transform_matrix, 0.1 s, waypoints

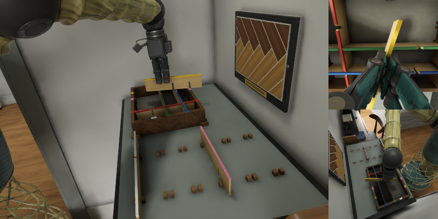R 740 210 138, 2 -1 -100, 24 97 -1, 4. Camera 730 -582 410, 0 89 -45, 99 -6 -13
matrix: -0.971 0.238 0.025 0.740 0.238 0.971 -0.012 0.210 -0.027 -0.006 -1.000 0.138; gripper: 0.004

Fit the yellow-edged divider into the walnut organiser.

matrix: -1.000 -0.010 0.021 0.696 -0.010 1.000 -0.002 0.272 -0.021 -0.003 -1.000 0.134; gripper: 0.000
